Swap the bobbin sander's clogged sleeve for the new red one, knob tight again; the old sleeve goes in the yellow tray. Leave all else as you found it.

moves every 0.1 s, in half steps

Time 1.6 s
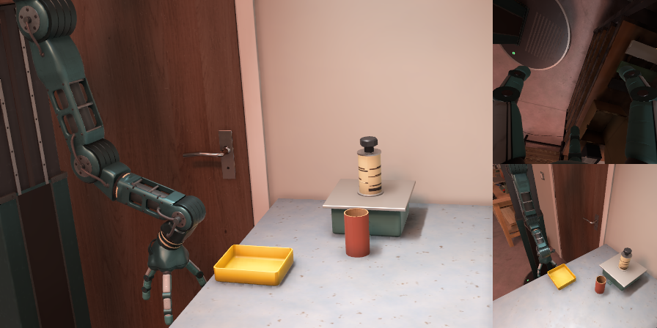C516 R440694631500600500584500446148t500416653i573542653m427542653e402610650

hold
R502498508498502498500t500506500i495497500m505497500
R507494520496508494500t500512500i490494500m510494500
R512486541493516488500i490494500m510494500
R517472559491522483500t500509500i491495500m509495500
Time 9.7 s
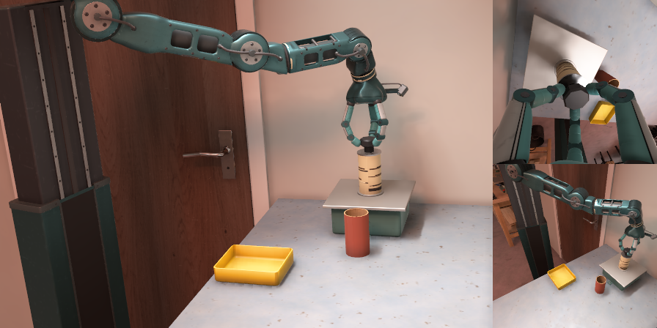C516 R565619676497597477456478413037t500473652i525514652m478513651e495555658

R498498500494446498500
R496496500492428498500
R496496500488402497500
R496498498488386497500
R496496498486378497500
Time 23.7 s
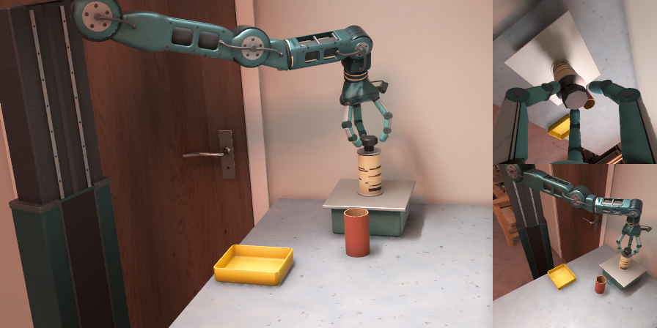C516 R565618676510596473500473404053t500465652i530517652m470517652e496552658

R504500498512624503500
R504500496512624503500
R506500496512620503500
R504500498510602501500
R502500500508578500500
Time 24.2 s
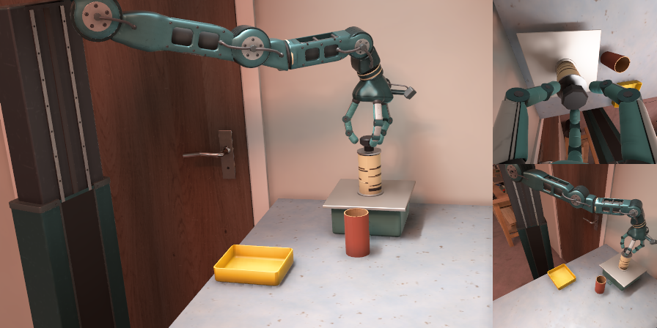C516 R566618676485598486418480446053t500465652i530517652m470517652e496552658

R500500502504544500500
R500498500502518500500
hold
R500500500
hold
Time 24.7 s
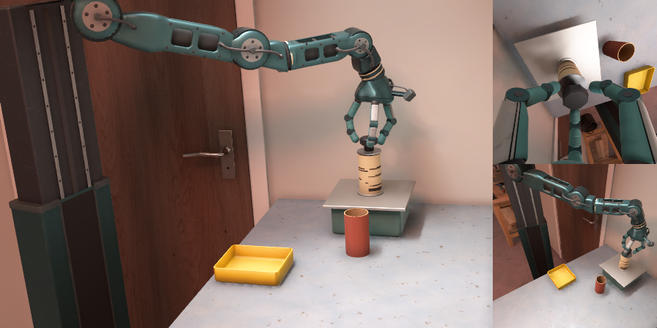C516 R566618676484598490412481457053t500465652i530517652m470517652e496553658

hold
R500500500498498500500t500502500i498499500m502499500
R498500500498496500500t500504500i496498500m504498500
R498500500500494500500
R498502500500494500500t500504500i496498500m504498500
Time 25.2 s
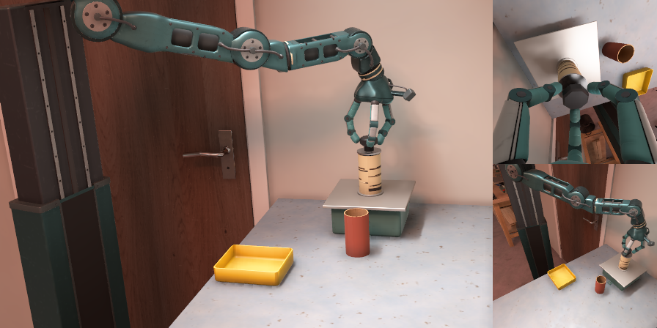C516 R566618676484598489413481455046t500468652i527516652m473516652e496553658

R500500500500492500500t500504500i496498500m504498500
R500500500498486500500t500504500i496498500
R500498500496466500500t500504500i501500500m504498500
R498498502494440498500t500503499i496498498m504498498
R496500502492410498500t500509497i488493495m512493495
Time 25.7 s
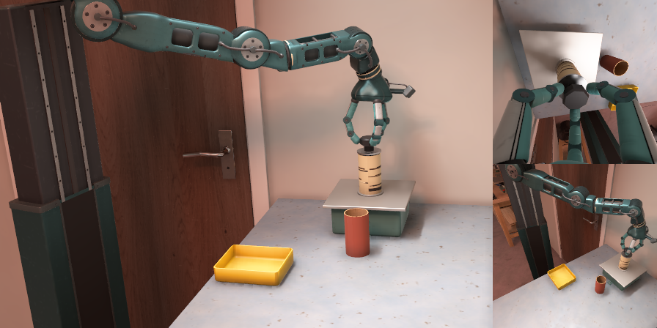C516 R566618676490598481431480430041t500471652i526515652m475514652e496553658

R494502502488390497500t500514494i480489491m519489491
R494500502488380497500t500515494i479488491m520489491
R494500500488376497500
R494498498488376497500
R494498498488376495500i480489490
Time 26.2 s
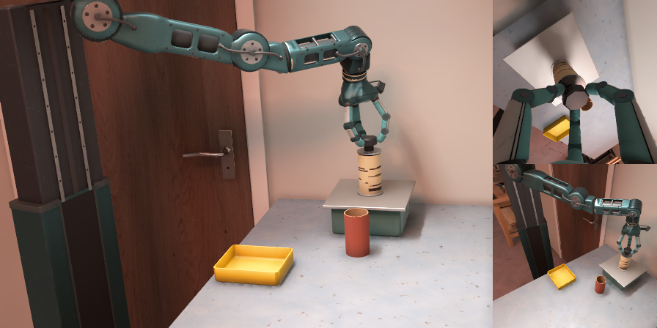C516 R565618676518595475526471408039t500473651i525514653m476514652e495554658

R494498496488376495500
R494498496488376497500
R496498496486376497500
R496496496486376497500
R496496496486376495500
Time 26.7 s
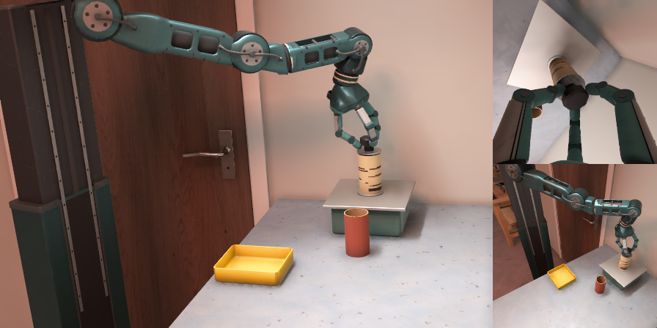C516 R565618676538593498591462484038t500474651i524514652m476514652e495555658

R498496494486376495500
R500496494486376497500t500512495i479489490m520489490
R500496494486378497500
R502496496486378497500
R502496496486376495500i480490491m521489489
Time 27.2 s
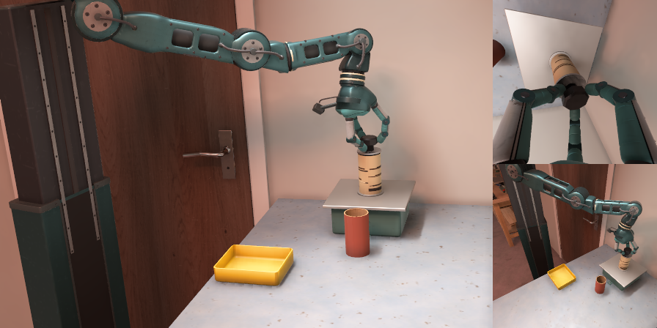C516 R565618676526593526554464576037t500474651i524514651m476514652e496554658

R502494496486376495500i480490491m521489489
R504494498486376493500i481490491m521489489
R504494498486376493500i481491491m521489489
R504494500486376493500i481491492m521489489
R504494502486376493500i481491493m522489489
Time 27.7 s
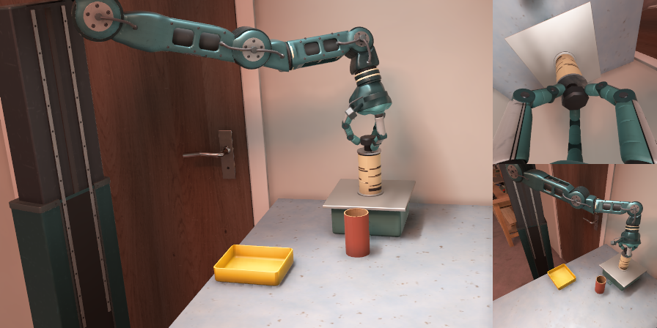C516 R565618675495596528455472585038t500473652i523513650m476514652e496553658

R504494502486374493500i482491493m522489489
R504494504488374491500i482492493m521489489
R504494504490380491500t500514494i482492493m521490489
R502494504490396493500i482492494m521490490
R502494502492420494500i482492494m520490490
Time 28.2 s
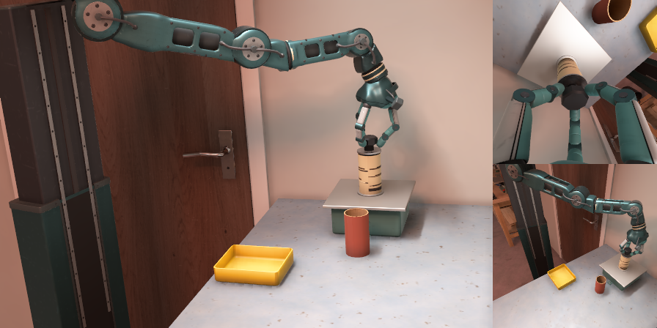C516 R565618676479598504403479509038t500472652i523513651m477513652e496553658

R502494502498454494500i482492493m520490490
Ri482492493m520490490
R502496500502496496500i482492493m520490491
Rt500515493i482492493m520490490
Ri482492493m520490490
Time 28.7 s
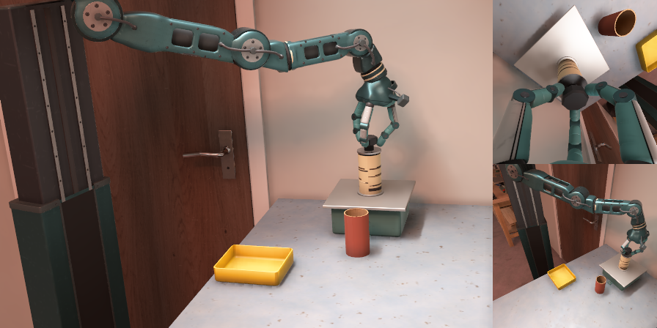C516 R566618676480598500402480495038t500472652i523514651m477513651e496553658

Rt500512495i486494495m515492493
R502496500502504498500t500504499i495498499m505497499
R502496500502506498500t500499500i501500500m500500501
R502496500502510498500t500499500m499500500
R500498500504518498500t500498500i501501500m499500500
R500500498506538500500t500498500i502501500m499500499
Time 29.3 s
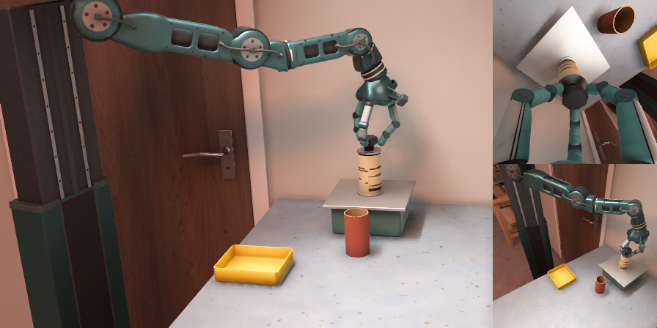C516 R566617675481598503402481502043t500470653i525515651m474515653e496554658

R498500498506562502500t500495500i504502500m497502499
R498500498508590502500m496502500
R496500498510610503500i503502501m496502500
R496502496512620503500i502501501
R496500496512624503500m499500500
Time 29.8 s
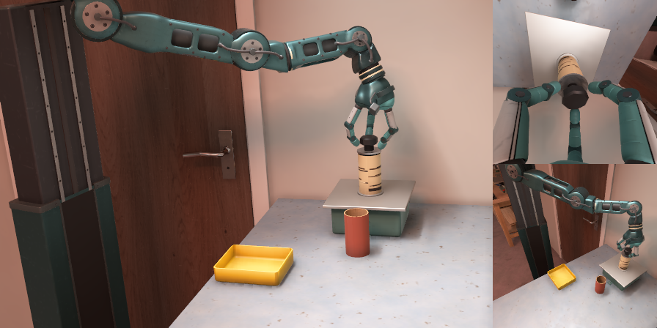C516 R566617675490597523433476570053t500465653i529517652m470518652e495554658

R494500498512624503500
R494500500512624505500
R494500502512624505500i501500500
R496498502512624503500
R494500502512624503500
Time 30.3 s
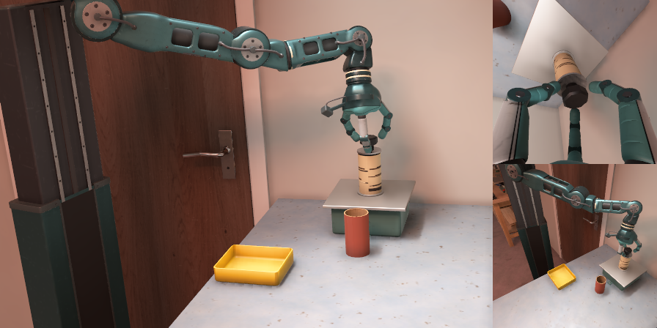C516 R565617675520594529531466589053t500465653i530517652m469518652e496553658

R494502502512622505500
R496500502512622505500
R498498504512624503500
R498500504512624503500
R500500504512624503500
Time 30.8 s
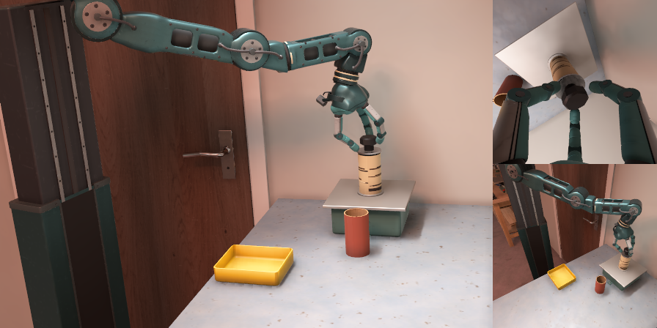C516 R565618676538592505592462510054t500465653i530517652m469518652e495554658

R502498502512624503500
R502498502514624503500
R504500502514624503500
R504500502514624503500
R504500502512622503500
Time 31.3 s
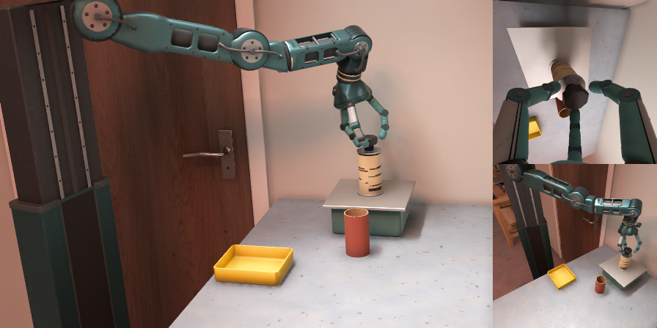C516 R565617676525594478549468419054t500465653i530517652m469518652e495554658

R504500500512622503500
R506500500512624503500
R506498498512624503500
R506498498512624503500
R504500496512620503500
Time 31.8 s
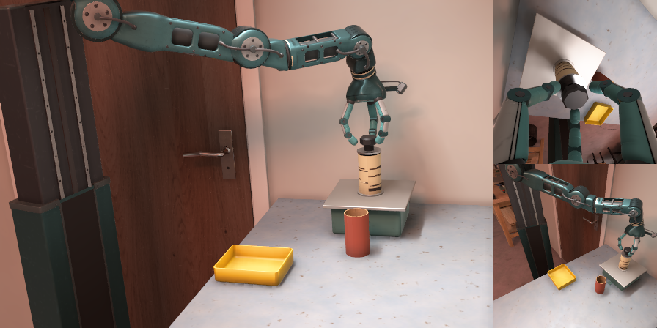C516 R566617676495597477450477417054t500465653i530517652m469518652e496552658

R504500498512604501500
R502500498508580500500
R500500500504544500500
R500500502502516500500
hold
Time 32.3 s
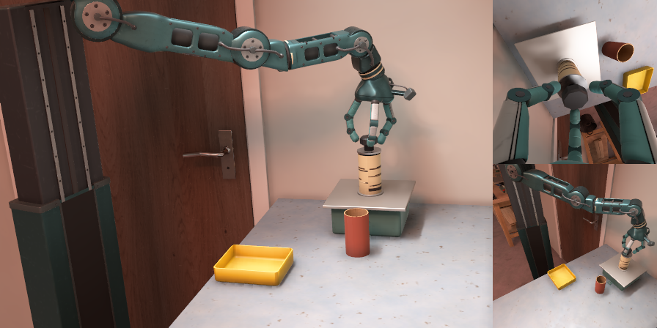C516 R566617676484598490412481457054t500465653i530517652m469518652e496553658

hold
R500498500500498500500t500504500i498499500m502499500
R498500498498496500500t500506500i496498500m504498500
R498500498498494500500
R498500500500494500500t500506500i496498500m504498500
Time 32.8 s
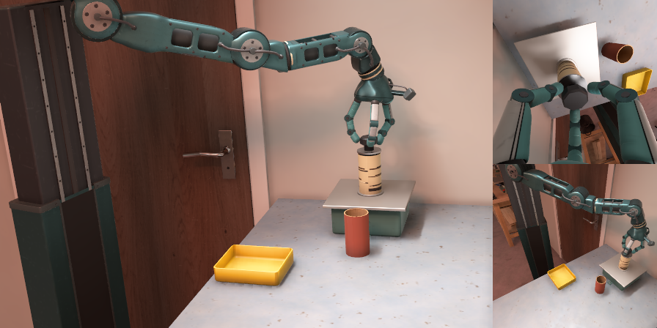C516 R566617676484598489413481455045t500470653i527516652m473516652e496554658

R500498502500492500500t500501499i496498500m504498500
R500500500498488500500t500500499i496498500m504498500
R498500502496466500500i499499500m504498500
R496500502494440498500t500508498i493496497m506496497
R496500502492410498500t500514496i485492494m514492494
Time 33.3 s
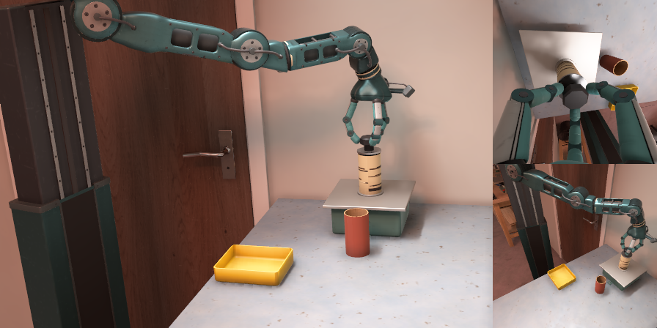C516 R565617676490598481431480431040t500471652i525515652m476514652e495554658

R496500502490388497500t500519493i479488489m519489490
R494500502488378497500
R494498500488376497500
R494498498488376497500i479488490m518490492
R494498498488376497500
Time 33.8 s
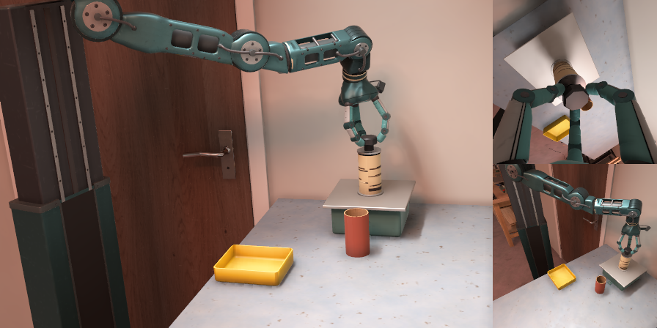C516 R565618676518595476527471408038t500473652i525514652m477513651e495555658

R494498498486376495500
R494496496486376495500
R496496496488376495500
R496496496488378497500
R496494496486378497500
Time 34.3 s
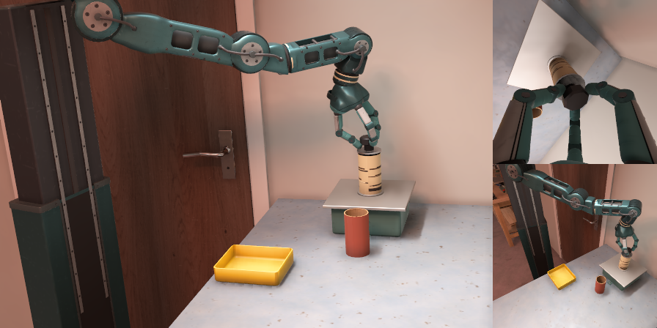C516 R565618676538593498591463483037t500474651i524514652m477513652e495555658

R498494496486376495500
R498494494488376495500i479488489m519491491
R500494494488376497500m519491490
R502494496486376497500t500514494m520491490
R502494496484376495500i480489490m520491490
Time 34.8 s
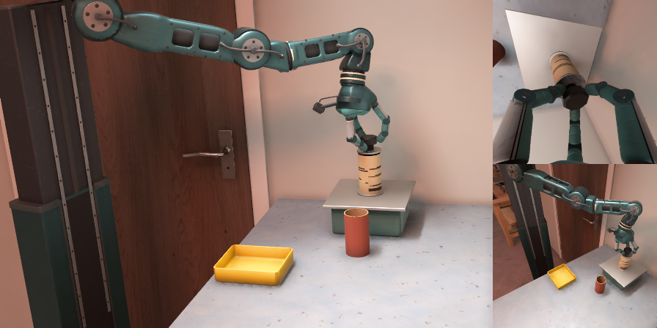C516 R565618676525593527554464576037t500474651i524514651m476514652e496553658

R502494496486376493500i481490491m520491490
R504494498486376493500i481490491m520491490
R504492498486376493500i481490492m521491490
R504492500486376493500i481490492m521491490
R504492500488376493500t500515494i481490492m521491490
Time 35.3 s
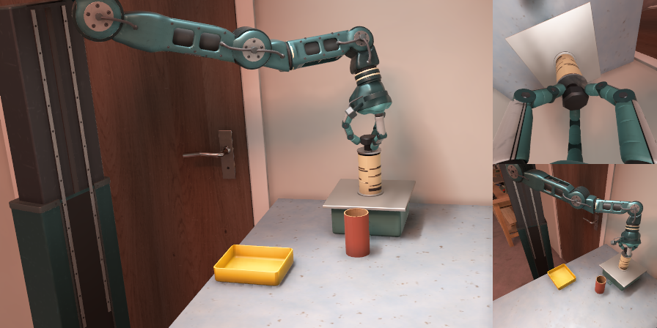C516 R565618675495596528455473585037t500474652i523513651m476514652e496553658

R504492502488374493500i481491493m521491490
R504492504488376491500t500516493i481491492m521491490
R502494504488378491500i481491493m521491490
R502494504490396491500i482491493m520491491
R502494502494420494500i482491493m520491491
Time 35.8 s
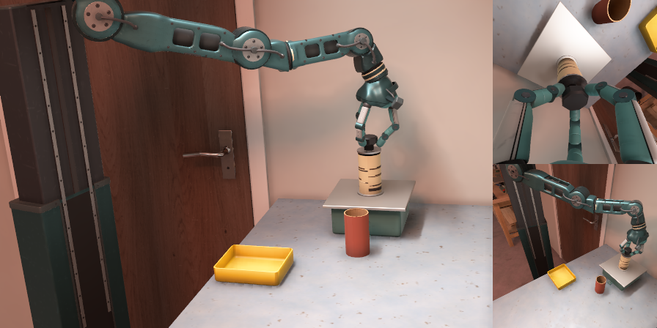C516 R566618676480598504403479509038t500473653i523513651m477514652e496553658

R502494502498454494500t500517492i482491493m520492491
R502494500500482496500t500518492i482491493m519492491
Ri482491493m519492491
R502494500502500496500i482491493m519492491
Ri482491493m519492492
